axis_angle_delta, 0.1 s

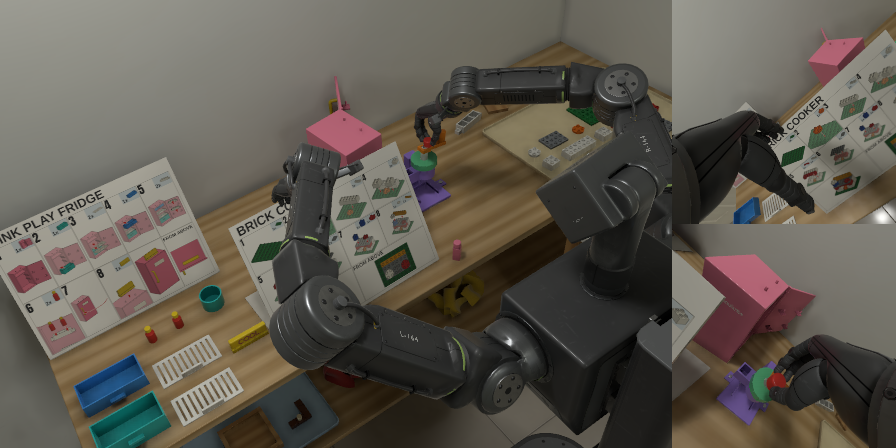R 657 -142 215, -1 3 -100, 100 7 -1, 14, tips 12 26 104, 20 53 106, 5 52 105, -9 35 47, -18 35 43. L 507 261 340, 0 0 -100, -100 0 0, 81, tips 13 10 103, 18 -89 104, 3 -90 105, -11 -90 102, -24 -88 86. Base. Camera -315 614 1178, 64 -32 -70, -54 -84 -10

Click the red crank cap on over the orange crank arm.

right position: 3.3 -1.4 0.2; rotation: 0.06 0.00 -1.00 3.1; gripper: 0.0; thumb: 0.2 1.7 -0.5; index: -0.2 -1.0 -0.3; middle: 0.0 -0.8 -0.3; ring: 0.0 -0.1 0.1; little: 0.0 0.0 0.0
left position: 0.0 0.0 0.0
base: 0.0 0.0 0.0
